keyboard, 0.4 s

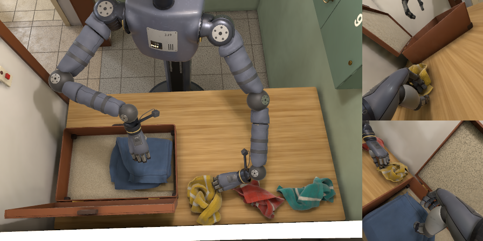R -180 1190 309, 0 100 0, 27 0 -96, 46, tips 15 16 124, 21 77 125, 4 78 125, -12 78 122, -27 80 109. L 155 1381 203, -25 97 -5, 95 25 19, 13, tips 15 -32 125, 21 -61 125, 4 -60 125, -13 -60 121, -28 -63 109. Base. Camera 1402, -2 94 35, 100 2 0

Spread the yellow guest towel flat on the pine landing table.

L> a6 r1 s1 x13 thumb 0 -7 0 index 0 6 0 middle 0 6 0 ring 0 7 0 little 0 7 0
